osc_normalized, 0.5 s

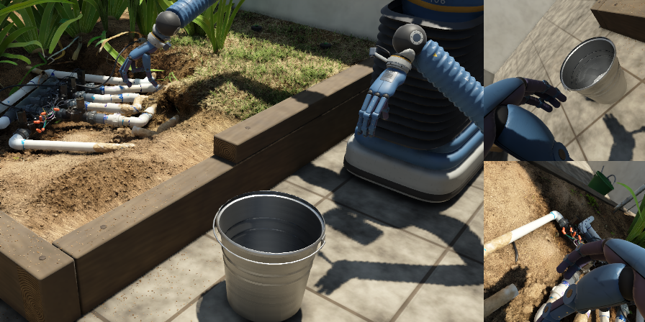R 695 -817 324, 4 4 -100, 69 -73 -1, 75, tips 15 -5 142, 24 85 142, 6 85 142, -9 32 71. L 672 78 447, 0 0 -100, -100 0 0, 116, tips 15 27 139, 23 -111 142, 6 -111 142, -11 -112 137. Camera 2010 631 1086, -70 -52 -48, -62 79 4

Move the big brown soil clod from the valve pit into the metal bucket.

[0.134, -0.416, -0.437, 0.018, -0.020, -0.485, -0.21, 0.000, 0.016, -0.002, 0.000, -0.005, 0.000, 0.001, 0.003, 0.001, -0.001, -0.006, -0.003, 0.000, 0.001, 0.000, 0.000, 0.000, 0.000, -1.00, 0.000, 0.000, 0.000, 0.000, 0.000, 0.000, 0.000, 0.000, 0.000, 0.000, 0.000, 0.000]
